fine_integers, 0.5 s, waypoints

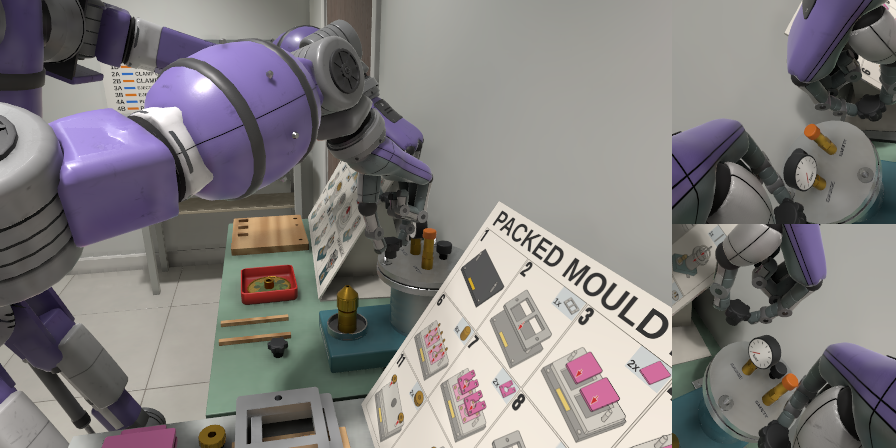R 545 -96 199, 5 -6 -100, 83 56 1, 12, tips 16 28 124, 15 64 125, 7 45 63, -10 43 57. L 557 33 217, 3 14 -99, -87 48 4, 12, tips 15 -27 124, 15 -65 125, 7 -45 64, -10 -43 56. Base. Camera 474 -617 423, 0 93 -37, 100 0 0
54536,-9581,19858,14382,27098,-413,1189,1557,2775,12446,1531,6424,12518,686,4504,6346,-991,4286,5664,55661,3257,21730,-15414,26210,1625,1225,1542,-2745,12413,1525,-6466,12516,668,-4475,6358,-1006,-4257,5601,0,0,0

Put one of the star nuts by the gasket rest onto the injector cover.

64129,-7015,20397,12438,27943,-257,0,1765,4437,11913,1808,4793,11921,686,4504,6246,-985,4204,5626,63076,2773,18195,-14129,26785,1508,0,1617,-4412,11901,1801,-4860,12016,668,-4475,6241,-1005,-4357,5601,12,8,4
